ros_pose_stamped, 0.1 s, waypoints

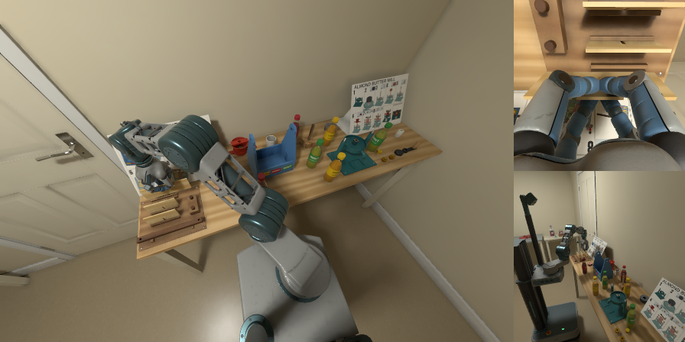R 469 461 115, 0 1 -100, 58 81 1, 7, tips 0 -12 156, 12 0 156, 0 14 156, -14 0 157. Base. Camera 13 150 733, 59 -11 -80, -19 -98 0
pose: {position: {x: 0.4692, y: 0.4606, z: 0.1153}, orientation: {x: 0.306, y: 0.952, z: 0.005, w: 0.001}}
gripper: {position: 0.0070}
thumb: {thumb_x: 0.0000, thumb_y: -0.0115, thumb_z: 0.1561}
index: {index_x: 0.0115, index_y: 0.0000, index_z: 0.1564}
middle: {middle_x: 0.0000, middle_y: 0.0145, middle_z: 0.1563}
ring: {ring_x: -0.0143, ring_y: 0.0000, ring_z: 0.1567}
base: {forward: 0.0000, left: 0.0000, turn_left: 0.000}

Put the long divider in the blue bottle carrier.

pose: {position: {x: 0.4656, y: 0.3885, z: 0.1478}, orientation: {x: 0.304, y: 0.953, z: 0.001, w: -0.001}}
gripper: {position: 0.0000}
thumb: {thumb_x: 0.0000, thumb_y: 0.0012, thumb_z: 0.1489}
index: {index_x: -0.0073, index_y: 0.0000, index_z: 0.1443}
middle: {middle_x: 0.0000, middle_y: -0.0034, middle_z: 0.1463}
ring: {ring_x: 0.0050, ring_y: 0.0000, ring_z: 0.1453}
